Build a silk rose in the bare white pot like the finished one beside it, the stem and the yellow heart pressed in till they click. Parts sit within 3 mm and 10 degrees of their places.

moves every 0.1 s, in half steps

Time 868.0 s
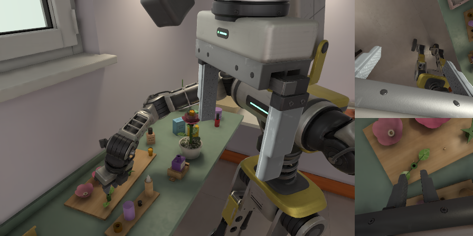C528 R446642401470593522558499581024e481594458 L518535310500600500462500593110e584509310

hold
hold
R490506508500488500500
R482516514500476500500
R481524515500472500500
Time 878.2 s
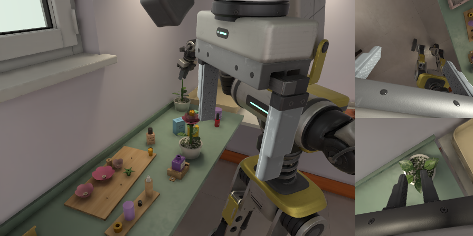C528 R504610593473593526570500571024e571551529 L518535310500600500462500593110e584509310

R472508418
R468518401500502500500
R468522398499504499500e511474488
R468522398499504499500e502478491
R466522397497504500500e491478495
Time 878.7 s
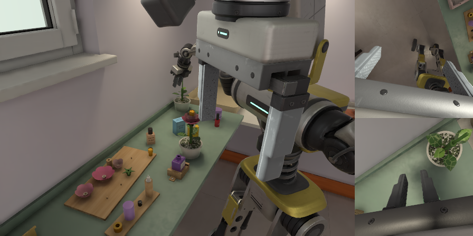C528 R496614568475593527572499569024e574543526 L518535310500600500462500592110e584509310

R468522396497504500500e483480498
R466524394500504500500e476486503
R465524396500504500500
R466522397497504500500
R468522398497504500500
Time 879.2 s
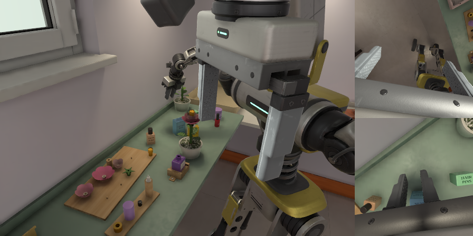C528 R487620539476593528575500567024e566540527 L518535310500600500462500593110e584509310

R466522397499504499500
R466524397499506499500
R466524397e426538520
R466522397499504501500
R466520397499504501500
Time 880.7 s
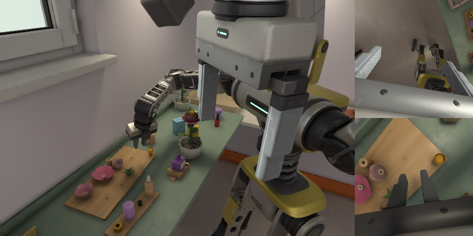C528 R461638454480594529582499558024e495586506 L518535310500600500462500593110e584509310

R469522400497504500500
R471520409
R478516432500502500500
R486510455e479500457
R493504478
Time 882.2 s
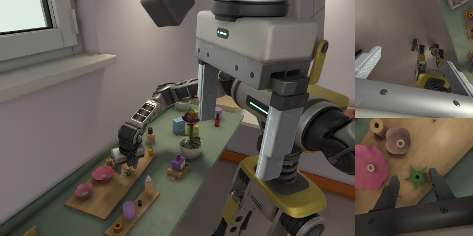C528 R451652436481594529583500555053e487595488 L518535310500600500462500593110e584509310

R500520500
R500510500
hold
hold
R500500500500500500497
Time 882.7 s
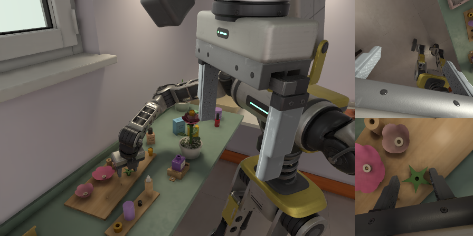C528 R451655436481594529583500555053e488596487 L518535310500600500462500593110e584509310

R500500500500500500496
R500500500500500500497
hold
R500500500500500500497
hold
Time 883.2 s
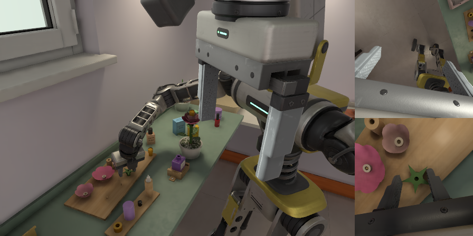C528 R451655436481594529583500555044e488596487 L518535310500600500462500593110e584509310

R500500500500500500497
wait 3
R500482500
R500462503
R503454511
R510454522
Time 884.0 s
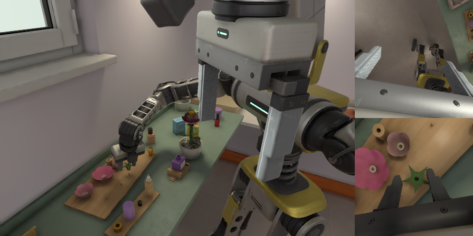C528 R452647438481594529583500555043e487593489 L518535310500600500462500593110e584509310

R517460547
R526468572
R535474590
R536476597
R535476599
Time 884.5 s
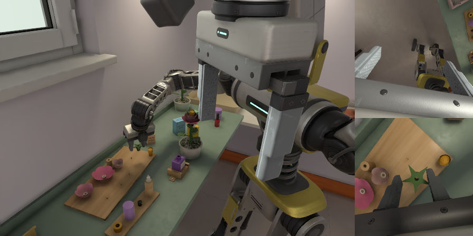C528 R460639460481594529583500555043e497585508 L518535310500600500462500593110e584509310

R536474597
R536474597
R536474600
R536474600
R536474597
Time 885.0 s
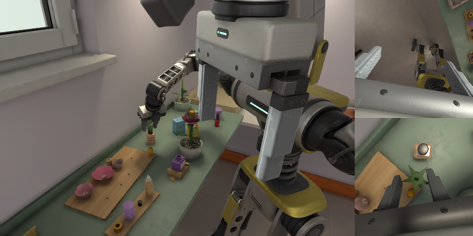C528 R469632487481594529583500555043e519567527 L518535310500600500462500593110e584509310

R536476597
R536474600e603432520
R536474600
R535474599
R535474599
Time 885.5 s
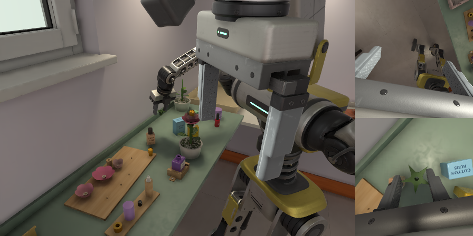C528 R479625514481594529583500555043e546549531 L518535310500600500462500593110e584509310

R538474599
R538474599
R535474599e567482485
R535474599
R536474600
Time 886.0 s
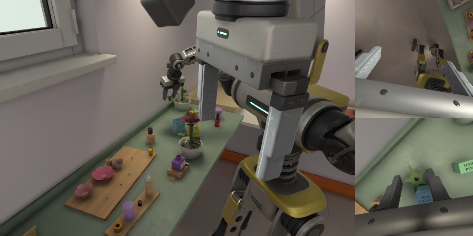C528 R489618541481594529583500555043e566541527 L518535310500600500462500593110e584509310

R538474599
R536474597
R535476599
R535474599e518518500
R536474597
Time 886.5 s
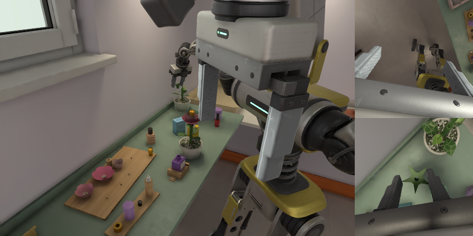C528 R499611568481594528583500555043e574542525 L518535310500600500462500593110e584509310

R536474597
R535476593
R530480583
R523484564501498501500
R515488543
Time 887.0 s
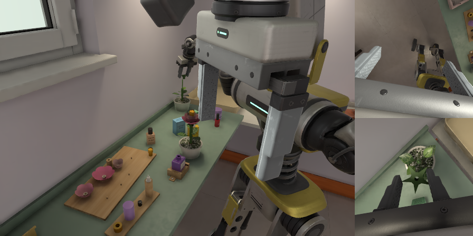C528 R507606590480594528583501556043e572546527 L518535310500600500462500593110e584509310

R507494519
hold
R500500500
hold
R500500503
R491502513
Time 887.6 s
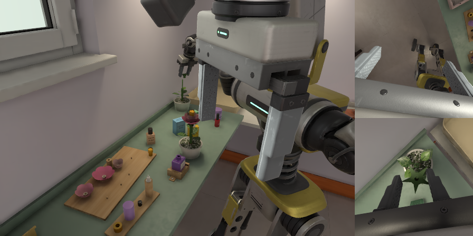C528 R507605591480594529583500556043e571547528 L518535310500600500462500593110e584509310

R484506523
R485512519
R492516512
R496516504
R499516501
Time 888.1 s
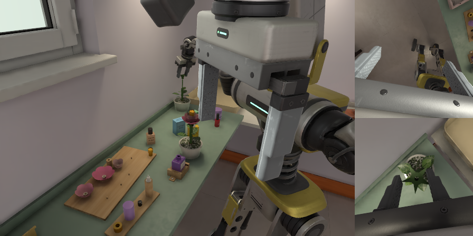C528 R504608595480594529583500556043e567549530 L518535310500600500462500593110e584509310

R500520500
R500524500
R500534500
R500544500e497520506
R500544500e497522506
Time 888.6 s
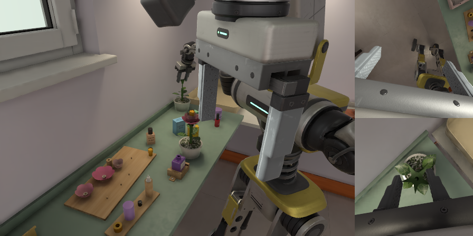C528 R504616595480594529583500556043e566552531 L518535310500600500462500593110e584509310

R500538500e496516504
R500528500e493508505
R500518500e497508503
hold
R500502500
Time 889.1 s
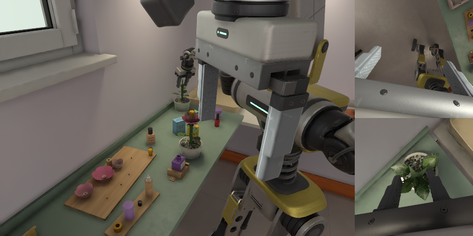C528 R504623595480594529583500556043e566555531 L518535310500600500462500593110e584509310

hold
hold
R500500500499500499509
hold
hold
hold
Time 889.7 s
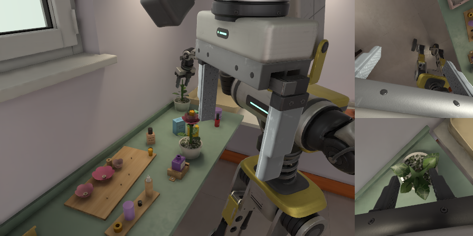C528 R504623595481594528583500556052e565555531 L518535310500600500462500593110e584509310

R501490501
R500472500
R498456496
R494446486
R489450474
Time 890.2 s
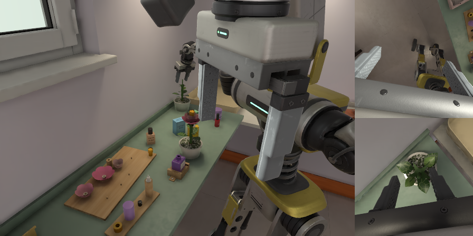C528 R503613593481594528583500556052e566551530 L518535310500600500462500593110e584509310

R482466457
R474486439500494500500
R463504421500488500500e515488492
R457518407500484500500e511492494
R457522402500484500500e503492497
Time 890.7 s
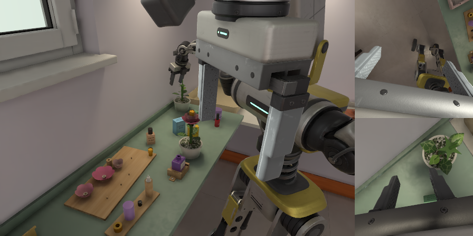C528 R494613573478594527578500563052e570546528 L518535310500600500462500592110e584509310

R457520402500484500500
R455520400499482501500
R455522400499482501500
R455522400499482499500
R455520400499482499500e468506509
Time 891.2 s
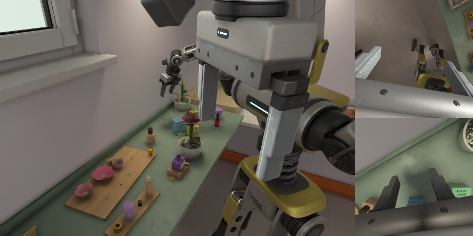C528 R483618546475594523566500575052e566543528 L518535310500600500462500592110e584509310

R456520399500484500500e464510510
R458520400500484500500e455512511
R457520402500482500500e447516511
R455522400499482501500
R455522400497484500500
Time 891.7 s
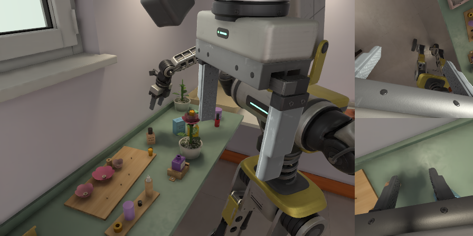C528 R471624518471594519553500585052e553547531 L518535310500600500462500593110e584509310

R457520402499484499500
R457520402500482500500
R458520400500482500500
R455520400500484500500
R455520400500484500500
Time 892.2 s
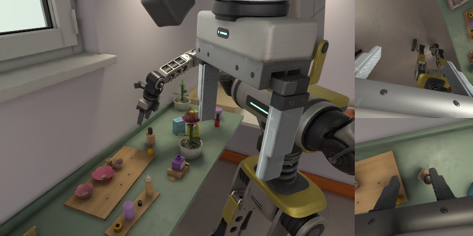C528 R459629491469594514539500592052e531558531 L518535310500600500462500593110e584509310

R457520402500482500500
R457520402499482501500
R458520400499484501500
R456520399500484500500
R455520400500482500500e423546442
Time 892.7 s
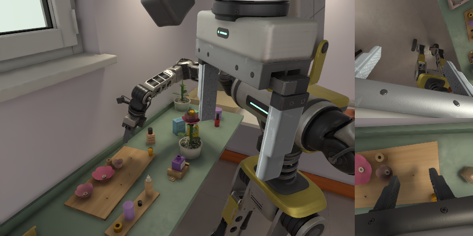C528 R447635463467594508524500597052e508575520 L518535310500600500462500593110e584509310

R457520402500482500500e430538437
R458520400500482500500e434542427
R459520402500484500500e442540427
R460518407499484501500
R466516424499488501500
